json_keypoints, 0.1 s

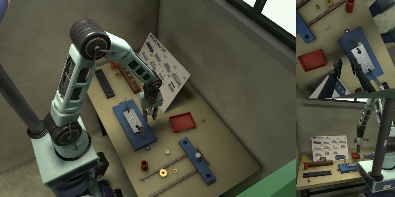R 409 19 122, 0 0 -100, -96 27 0, 29. Base. Camera 91 -506 1099, 30 52 -80, 88 -48 2
{"arm": {"points": [409.0, 18.7, 241.7, 432.4, 12.5, 121.6, 385.2, 25.6, 121.8]}, "base": [0.0, 0.0, 0.000]}

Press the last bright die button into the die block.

{"arm": {"points": [434.3, -21.7, 236.9, 458.0, -28.2, 116.9, 410.8, -15.1, 116.9]}}
